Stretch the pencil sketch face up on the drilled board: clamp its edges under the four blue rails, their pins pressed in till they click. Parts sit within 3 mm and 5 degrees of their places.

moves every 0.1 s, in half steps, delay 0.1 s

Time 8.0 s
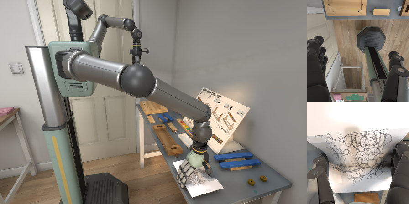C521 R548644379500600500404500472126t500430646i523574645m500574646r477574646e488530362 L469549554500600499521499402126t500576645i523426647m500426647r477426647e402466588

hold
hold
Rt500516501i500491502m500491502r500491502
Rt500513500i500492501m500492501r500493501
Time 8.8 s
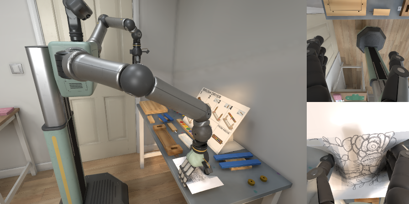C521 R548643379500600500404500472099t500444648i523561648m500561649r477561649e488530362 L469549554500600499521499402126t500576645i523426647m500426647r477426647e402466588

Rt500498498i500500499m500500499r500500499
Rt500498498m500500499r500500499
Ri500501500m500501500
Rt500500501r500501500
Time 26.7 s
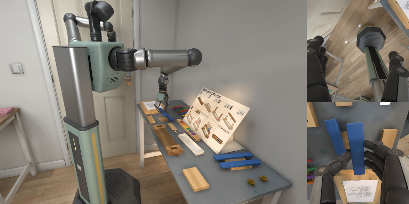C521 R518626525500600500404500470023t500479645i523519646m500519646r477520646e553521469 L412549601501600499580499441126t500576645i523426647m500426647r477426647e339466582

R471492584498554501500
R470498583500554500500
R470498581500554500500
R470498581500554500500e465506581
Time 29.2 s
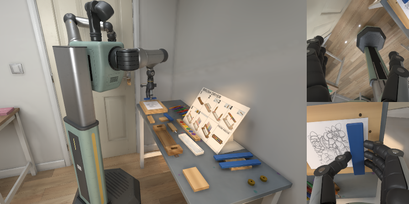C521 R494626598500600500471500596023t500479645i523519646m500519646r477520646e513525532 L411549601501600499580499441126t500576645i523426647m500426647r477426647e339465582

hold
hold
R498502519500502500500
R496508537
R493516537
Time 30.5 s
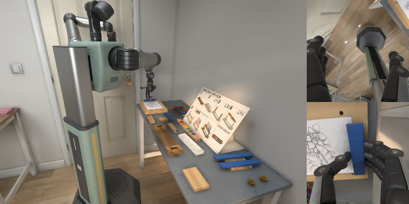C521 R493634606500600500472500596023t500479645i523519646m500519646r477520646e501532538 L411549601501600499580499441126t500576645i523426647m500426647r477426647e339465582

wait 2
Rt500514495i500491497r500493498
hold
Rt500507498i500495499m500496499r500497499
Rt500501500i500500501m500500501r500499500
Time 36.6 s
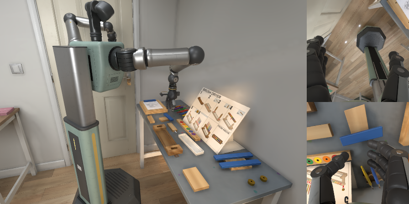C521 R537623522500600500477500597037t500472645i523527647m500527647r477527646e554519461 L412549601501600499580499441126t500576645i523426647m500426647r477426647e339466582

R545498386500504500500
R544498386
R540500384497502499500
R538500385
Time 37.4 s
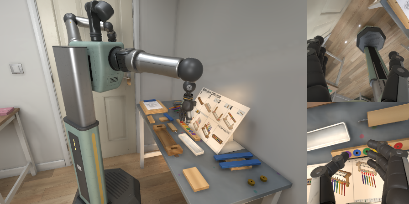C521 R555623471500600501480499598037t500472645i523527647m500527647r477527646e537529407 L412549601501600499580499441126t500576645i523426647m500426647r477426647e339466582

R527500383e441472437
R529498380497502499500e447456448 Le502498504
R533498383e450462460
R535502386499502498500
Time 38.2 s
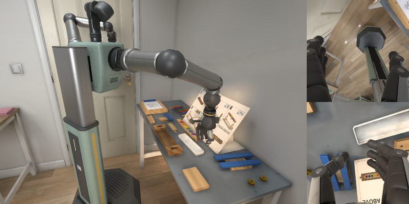C521 R570624422499600500484499599037t500472645i523527647m500527647r477527646e515521386 L412549601501600499580499441126t500576645i523426647m500426647r477426647e339466582

R558516440e526510518
R555516467e536508525
R542512491e533508524
R525504501e521508517
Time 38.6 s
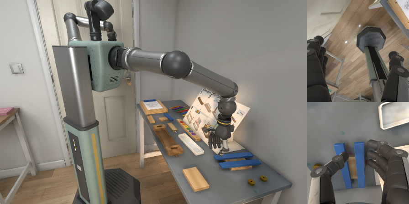C521 R582628408500600501485499599037t500472645i523527647m500527647r477527646e520522389 L412549601500600499580499441126t500576645i523426647m500426647r477426647e339465583

R510500502
hold
hold
hold
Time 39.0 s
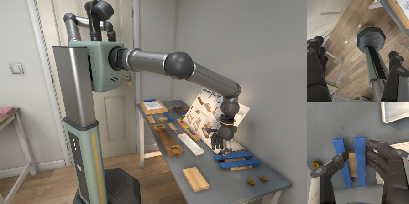C521 R586629408500600500485500599037t500472645i523527647m500527647r477527646e523523391 L412549601501600499580499441126t500576645i523426647m500426647r477426647e339466583

hold
hold
R495498504
hold
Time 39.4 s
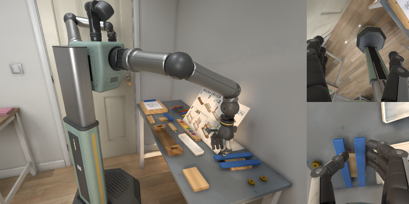C521 R586629409500600500485500599037t500472645i523527647m500527647r477527646e523523391 L412549601500600499580499441126t500576645i523426647m500426647r477426647e339466583

hold
R497496499
hold
R497500499t500501500i500498499m500498499
R501516502500502500500
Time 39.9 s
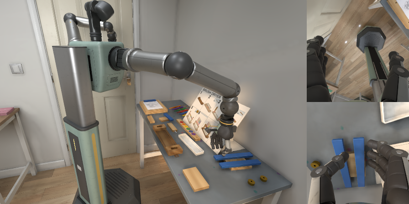C521 R586629409500600500485500599036t500472645i523527647m500527647r477527646e523523391 L412549601500600499580499441126t500576645i523426647m500426647r477426647e339466583

R504532505500504500500t500506499i500496499m500496499r500497500
R504536503t500501500i500499500m500499500r500498500
R503530501t500505499i500498500m500498500r500498500
R503522501t500498501i500501501m500501501
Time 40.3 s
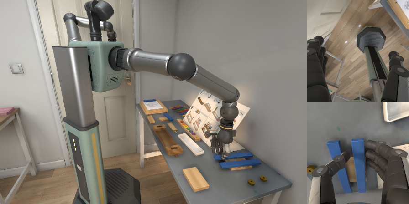C521 R587636410500600500487500599031t500475644i523524646m500524646r477525646e526524394 L412549601500600499580499441126t500576645i523426647m500426647r477426647e339466583

R502518499
R499510498
Rt500499500
hold
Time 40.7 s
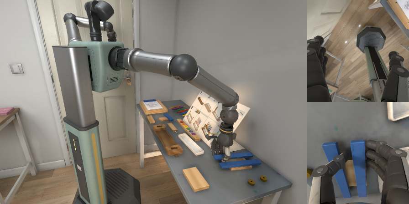C521 R588640410500600500487500599033t500474645i523525647m500525647r477524646e528525396 L412549601500600499580499441126t500576645i523426647m500426647r477426647e339466583

Rt500504500i500496500m500496500r500498501
Rt500505500i500494500m500494500r500496501
Rt500505500i500494500r500495500
Rt500505500i500494500m500494500r500494500
Rt500503499i500498499m500498499r500498499
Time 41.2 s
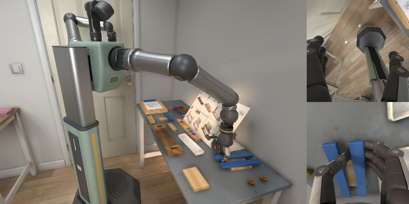C521 R588639410500600500487500599025t500477645i523520647m500521647r477521647e528525396 L412549601500600499580499441126t500576645i523426647m500426647r477426647e339466583

Rt500510496i500496498m500495498r500496498
Rt500516494i500493497m500493497r500493497
Rt500517493i500492497m500491497r500491497
Ri500491497
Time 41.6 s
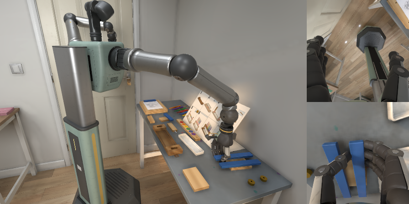C521 R588639410500600500487500599023t500479645i523519646m500520647r477520646e528525396 L412549601500600499580499441126t500576645i523426647m500426647r477426647e339466583

Rm500491497
Rt500516494
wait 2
R498486501
R498474501
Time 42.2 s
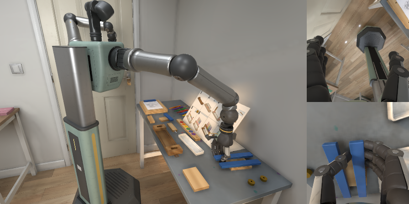C521 R588639410500600500487500599023t500479644i523519646m500520647r477520646e528525396 L412549601500600499580499441126t500576645i523426647m500426647r477426647e339466583

R497460499
R495450498
R490432498
R479420497
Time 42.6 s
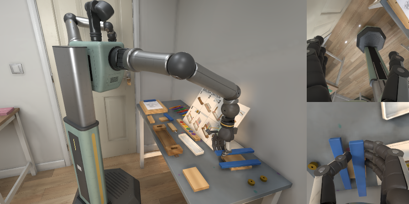C521 R587630410500600500486500599023t500479644i523519646m500520647r477520646e525523393 L412549601500600499580499441126t500576645i523426647m500426647r477426647e339466583

R445428491
R412446486e427452453
R392464482e416450453
R386482483500496500500e411462458
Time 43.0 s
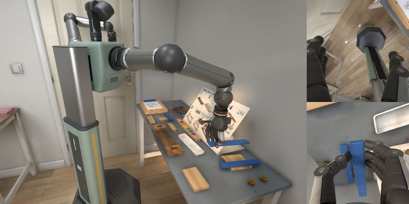C521 R574616407500600500487500599023t500479644i523519646m500520647r477520646e513516385 L412549601500600499580499441126t500576645i523426647m500426647r477426647e339466583

R387492494500480500500e415474465
R392494509501464502500
R416496546501454502500
R436498584500450500500
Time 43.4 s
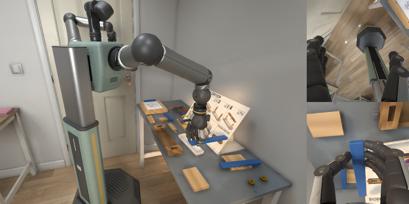C521 R553615407500600500473500596023t500479644i523519646m500520647r477520646e495509377 L412549601500600499580499441126t500576645i523426647m500426647r477426647e339466583

R463500604500452500500e537506513
R482500612501452502500e562520519
R493502616501450502500e581526530
R494502613500450500500
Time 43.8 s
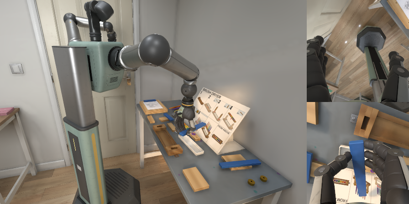C521 R543615429500600500439500579023t500479644i523519646m500520647r477520646e501510379 L411549601500600499581499441126t500576645i523426647m500426647r477426647e339466583

R492502614502450499500
R492500614502452499500
R491500613500452500500
R489502616500450500500
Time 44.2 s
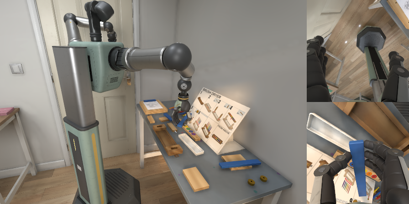C521 R542616457500600500411500547023t500479644i523519646m500520647r477520646e521516390 L412549601500600499580499441126t500576645i523426647m500426647r477426647e339466582

R483502614502452499500
R479502614502450499500
R474502609502450499500
R471502611500452500500e562536617
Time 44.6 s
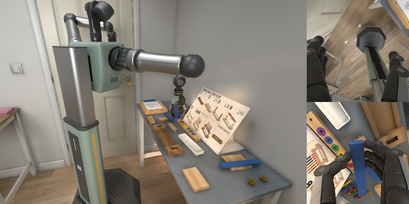C521 R539617482500600500400500510023t500479644i523519646m500520647r477520646e539526410 L412549601500600499580499441126t500576645i523426647m500426647r477426647e339466582

R465502609500454500500e553518621
R460502607502456499500e542502626
R455502605502470499500e533484630
R451502603500488500500e522468636 Le503500501
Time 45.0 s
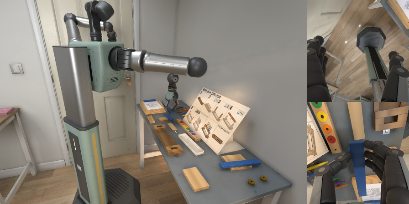C521 R533618504500600500402500479023t500479644i523519646m500520647r477520646e551531436 L412549601500600499580499441126t500576645i523426647m500426647r477426647e339466582

R447502603e510454639
R442504598e496450637
R437504596e485468631
R433504592e473474626
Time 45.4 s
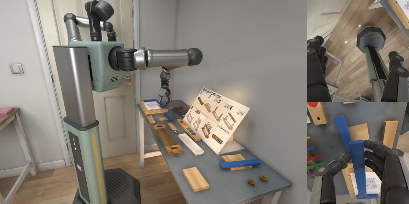C521 R520619529500600499404500473023t500479644i523519646m500520647r477520646e553521467 L412550601500600499580499441126t500576645i523426647m500426647r477426647e339466582

R431504592e462480624
R433504592e456496614
R434506589e455512601
R436506585e451514592
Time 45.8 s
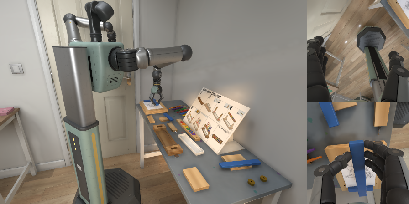C521 R506620550500600499404500474023t500479644i523519646m500520647r477520646e546518494 L411549601501600499580499441126t500576645i523426647m500426647r477426647e339466582

R445510575e451514579
R454512562e457510563
R470518539e469514541
R483522519
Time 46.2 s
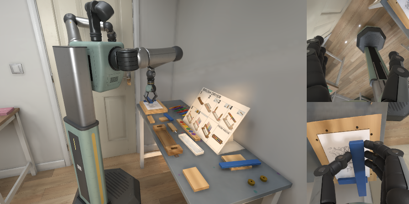C521 R494623566500600500404500474023t500479644i523519646m500520647r477520646e535520512 L411549601501600499580499441126t500576645i523426647m500426647r477426647e339466582

R495514504
hold
hold
hold
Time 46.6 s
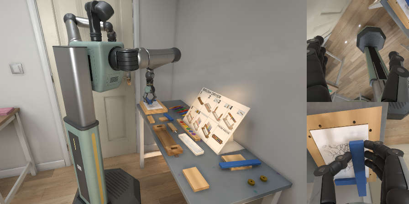C521 R493626568500600500404500474023t500479644i523519646m500520647r477520646e533522515 L411549601501600499580499441126t500576645i523426647m500426647r477426647e339466582

R499498498
hold
R501498497
R502498495
hold
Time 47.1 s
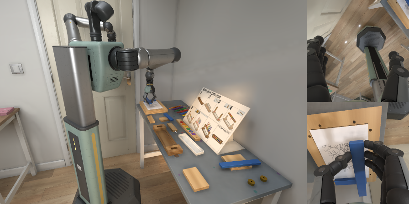C521 R493626568500600500404500474023t500479644i523519646m500520647r477520646e533522515 L411549601501600499580499441126t500576645i523426647m500426647r477426647e339466582

hold
hold
R489502481
R480504463
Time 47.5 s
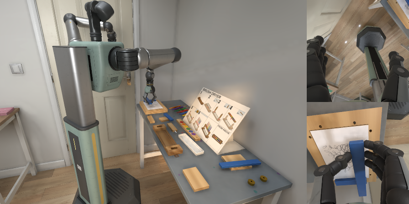C521 R493626568500600500404500474023t500479644i523519646m500520647r477520646e533522515 L411549601501600499580499441126t500576645i523426647m500426647r477426647e339466582

R476508454503500501500
R476510454
R483516468503500501500
R491518486
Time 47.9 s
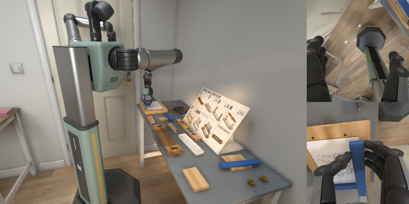C521 R488628559500600501404500473023t500479644i523519646m500520647r477520646e535524512 L411549601501600499580499441126t500576645i523426647m500426647r477426647e339466582

R497516495
R501512497
R501510497i500492498m500490497
R499510498
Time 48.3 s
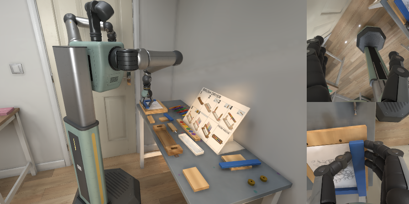C521 R487632558500600502404500474023t500479644i523519646m500520647r477520646e535527512 L411549601501600499580499441126t500576645i523426647m500426647r477426647e339466582

R499510498
R501510497
hold
hold
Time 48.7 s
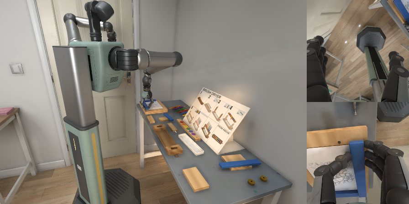C521 R487634558500600502404500473022t500479644i523519647m500520647r477520646e535529512 L411549601501600499580499441126t500576645i523426647m500426647r477426647e339466582

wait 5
Rt500508498i500496499m500495499r500495499
Rt500499500i500499500m500499500r500499500
Ri500501500m500501500r500501500
hold
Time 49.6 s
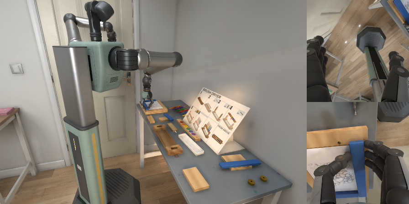C521 R487635558500600502404500473023t500479645i523519647m500520647r477521647e535529512 L411549601501600499580499441126t500576645i523426647m500426647r477426647e339466582

Rt500500499i500501500m500501500r500501500
Rt500499500i500501500m500501500r500501500
Rt500496500i500504500m500504500r500504500
hold
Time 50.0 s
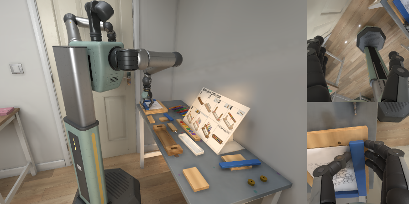C521 R487635558500600502404500473027t500477645i523521647m500522647r477522647e535529512 L411549601501600499580499441126t500576645i523426647m500426647r477426647e339466582

Rt500498500i500504500r500502500
Rt500499500
R501496497
R501490497t500499500
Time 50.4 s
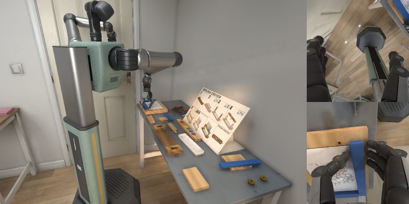C521 R487635558500600502404500473033t500474645i523525647m500525647r477525647e535529512 L411549601501600499580499441126t500576645i523426647m500426647r477426647e339466582

R499482498
R500478500
R501482511
R500488529497500499500
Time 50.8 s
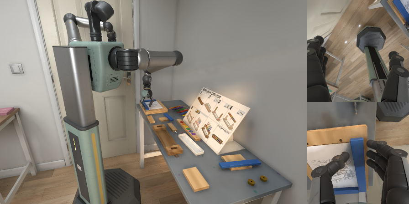C521 R488631558499600502404500474034t500473645i523526647m500525647r477525647e536527512 L411549601501600499580499441126t500576645i523426647m500426647r477426647e339466582

R500492547
R501496557497500499500
R501498557e465494539
R500500551
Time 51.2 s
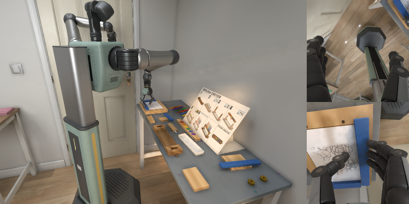C521 R488630569500600499404500474034t500473645i523526647m500525647r477525647e531526518 L411549601501600499580499441126t500576645i523426647m500426647r477426647e339466582

R499502540
R500504522
R502506510
R501510502
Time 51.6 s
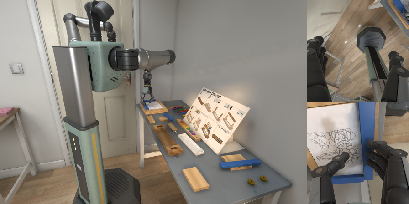C521 R488631577500600499404500474034t500473645i523526647m500525647r477525647e525526523 L411549601501600499580499441126t500576645i523426647m500426647r477426647e339466582

R499512498
R501512497
R501518497m500501500r500501500
R503524496
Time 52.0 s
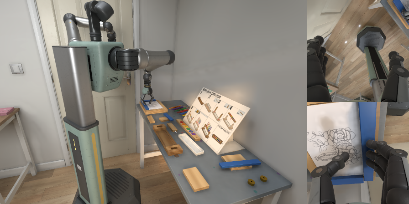C521 R488632577500600500404500473033t500473645i523525646m500524646r477524646e525527523 L411549601501600499580499441126t500576645i523426647m500426647r477426647e339466582

R503530496
R504536498m500503501r500503501
R505536497501500497500r500504502
Ri500503503m500504503
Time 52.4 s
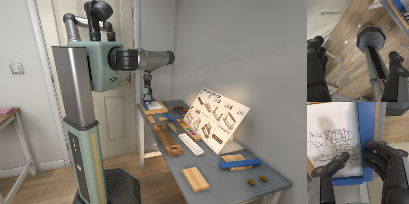C521 R487633577498600499404498473032t500473645i523524645m500523645r477523645e524528523 L411549601501600499580499441126t500576645i523426647m500426647r477426647e339466583

Rm500505503r500505503
R505534497i500504503r500506503
Ri500504504m500506504r500506504
R505522497r500507504
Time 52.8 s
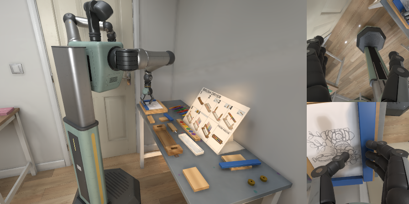C521 R487633577497600499404497473033t500473645i523524645m500523645r477523645e525528523 L411549601501600499580499441126t500576645i523426647m500426647r477426647e339466583

R504500498i500504504m500506504
R507476488502504495500m500506503r500506503
R517448470502510495500
R538440444503518496500t500499500i500499499m500499499r500499499
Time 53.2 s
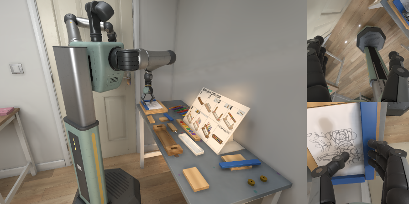C521 R489631577498600499403498474038t500473645i523528649m500529649r477529649e526527522 L412550602500600499581499441126t500576645i523426647m500426647r477426647e339466582

R562464415501526497500i500498498m500497498r500497498e565474427
R576488400500530500500m500497498r500497498e568486410
R581500400500530500500
R581504400500530500500
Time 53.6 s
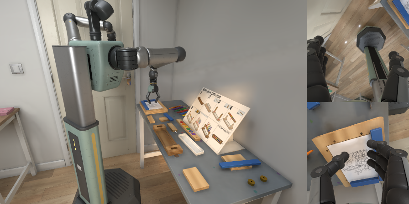C521 R503623558500600500400500495036t500472645i523526647m500527647r477527647e539521507 L411549601501600499580499441126t500576645i523426647m500426647r477426647e339465583

R577498401500530500500
R577498397498530501500
R575498396498530501500
R572500395499530498500e522496379
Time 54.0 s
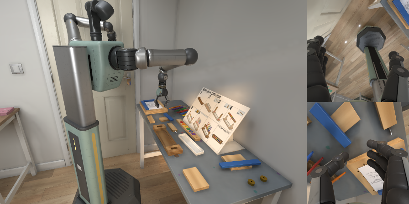C521 R518623539499600500401499515036t500472645i523526647m500526647r477526647e551522481 L411549601501600499580499441126t500576645i523426647m500426647r477426647e339465583

R569500394499530498500
R567500393500532500500
R563500390500532500500
R560500388499530498500
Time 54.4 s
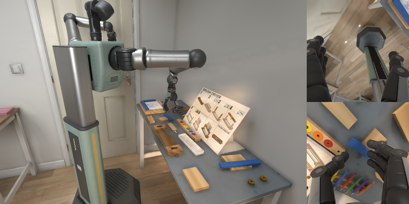C521 R533623516500600500407500537036t500472645i523526647m500526647r477526647e554522452 L412549601501600499580499441126t500576645i523426647m500426647r477426647e339465583

R557498387499530498500
R553498384498530501500
R549498384500530500500
R545500384499530498500e441520393
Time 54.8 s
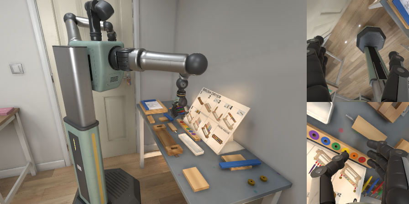C521 R546623491500600500419499558036t500472645i523526647m500526647r477526647e546525423 L412549601501600499580499441126t500576645i523426647m500426647r477426647e339465583

R539500382497530499500e434522403
R537500381498530501500e432516413
R534500380500530500500e432494422
R533500378499530498500e439470436
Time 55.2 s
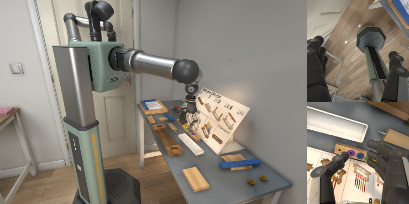C521 R556623462499600501436499577036t500472645i523526647m500526647r477526647e532530400 L412549601501600499580499441126t500576645i523426647m500426647r477426647e339466582

R535498377499530498500e446454452 Le504500503
R539498382499530498500e455460466
R542500383500530500500e459480470
R547502385500532500500e470492479
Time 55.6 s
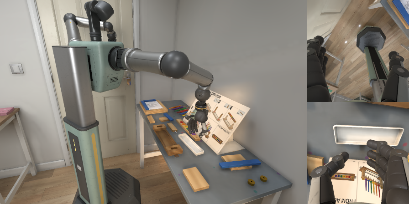C521 R565623435500600500456500590036t500472645i523526647m500526647r477526647e519522388 L412549601500600499581499441126t500576645i523426647m500426647r477426647e339466583

R554506390499530498500e487498491
R562510398499530498500e507502506
R572512404500530500500e526506518
R574514418500524500500e540510528
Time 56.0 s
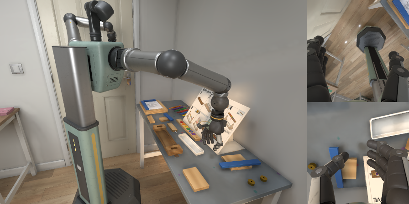C521 R578625411500600500478499598036t500472645i523526647m500526647r477526647e516521386 L412549601501600499580499441126t500576645i523426647m500426647r477426647e339466583

R569514434499512498500
R557512451499504498500
R543510469
R526506485
